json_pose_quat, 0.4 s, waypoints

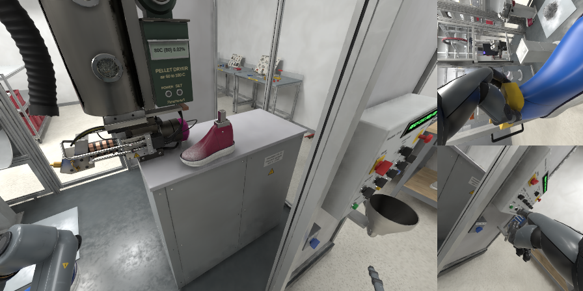R 418 -294 136, 42 -7 -91, 89 -15 42, 0, tips 34 82 88, 33 143 96, 6 30 89, -11 27 88. L 95 574 231, -70 3 -71, -6 -100 1, 52, tips 16 -11 124, 26 -78 125, 6 -79 125, -15 -79 121. Base. Head 18 32. Camera 136 30 747, 81 26 -53, 31 -95 0
{"right": {"position": [0.418, -0.294, 0.136], "rotation": [0.166, 0.746, 0.630, 0.139], "gripper": 0.000, "thumb": [0.034, 0.082, 0.088], "index": [0.033, 0.143, 0.096], "middle": [0.006, 0.030, 0.089], "ring": [-0.011, 0.027, 0.088]}, "left": {"position": [0.095, 0.574, 0.231], "rotation": [0.007, -0.924, 0.028, 0.381], "gripper": 0.052, "thumb": [0.016, -0.011, 0.124], "index": [0.026, -0.078, 0.125], "middle": [0.006, -0.079, 0.125], "ring": [-0.015, -0.079, 0.121]}, "base": [0.000, 0.000, 0.000], "head": [0.315, 0.558]}

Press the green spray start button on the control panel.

{"right": {"position": [0.422, -0.297, 0.135], "rotation": [0.164, 0.746, 0.630, 0.140], "thumb": [0.034, 0.081, 0.088], "middle": [0.006, 0.030, 0.078], "ring": [-0.011, 0.025, 0.076]}, "left": {"position": [0.097, 0.576, 0.238], "rotation": [0.012, -0.923, 0.036, 0.383], "gripper": 0.037, "thumb": [0.018, -0.053, 0.113], "index": [0.026, -0.056, 0.120], "middle": [0.006, -0.065, 0.122], "ring": [-0.017, -0.074, 0.121]}, "head": [0.313, 0.558]}
